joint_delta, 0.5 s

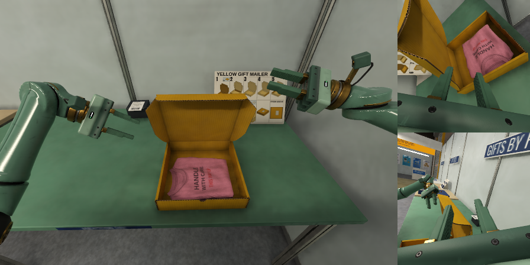R joints 88 64 -73 96 -10 46 -128, 571 -194 395, 33 93 16, 83 -37 42, 38. L joints 57 37 -15 91 133 -112 -66, 555 202 249, 15 -82 -55, -61 36 -70, 38. Torso joints 279. Base. Head 0 38. Camera 177 0 527, 79 0 -61, 0 -100 0

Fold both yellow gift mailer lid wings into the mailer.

R462501576590643246552500 L490485517562411477383500 B500500500
